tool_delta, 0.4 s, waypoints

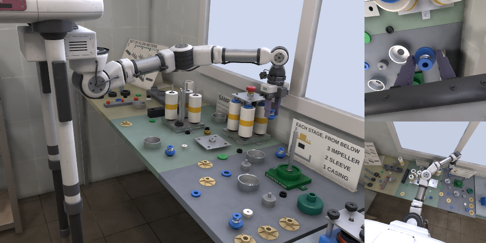R 366 426 1212, 1 100 0, 83 -1 56, 39. Base. Camera 588, 1 36 93, 100 -4 0

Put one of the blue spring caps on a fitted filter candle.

R553478395500500500496 B500500500
